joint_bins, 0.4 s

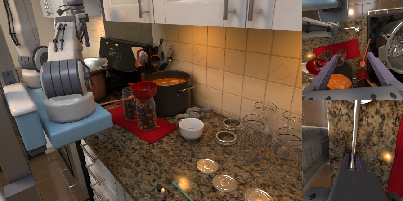R joints -67 65 97 0 18 -22, 449 218 13, 0 0 -100, 100 -1 0, 18. L joints 28 -8 120 0 68 -28, 523 313 428, 0 0 -100, 0 100 0, 80. Torso joints 927. Camera 141 -808 600, 51 76 -41, 81 -58 -8

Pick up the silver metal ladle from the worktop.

128 127 129 128 128 128 0 128 128 128 128 128 128 143 128
